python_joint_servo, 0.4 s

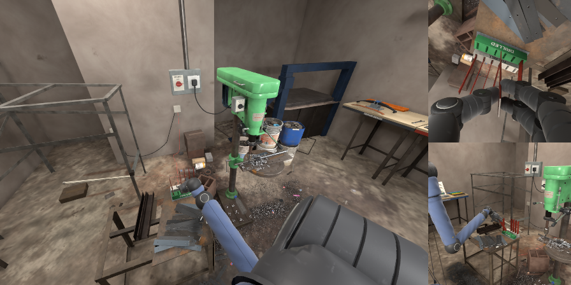R joints 1 11 10 109 -2 -67 -88, 783 -477 268, 67 -25 -70, 18 97 -17, 0, tips 0 -10 175, 15 9 177, -15 9 177. Torso joints 826. Base. Head -45 32. Camera 117 -70 1084, 60 -60 -53, -71 -71 0
arm.servo_j([0.011, 0.193, 0.182, 1.906, -0.030, -1.173, -1.531])
arm.gripper.move(0.000)
arm.move_thumb(0.000, -0.010, 0.175)
arm.move_index(0.015, 0.009, 0.177)
arm.move_middle(-0.015, 0.009, 0.177)
torso.move(0.826)
base.move(0.000, 0.000, 0.000)
head.move(-0.786, 0.558)

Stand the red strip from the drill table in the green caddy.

arm.servo_j([0.178, 0.147, 0.153, 1.742, 0.074, -1.247, -1.423])
arm.move_thumb(0.000, 0.016, 0.160)
arm.move_index(0.015, -0.013, 0.166)
arm.move_middle(-0.015, -0.013, 0.166)
head.move(-0.784, 0.557)
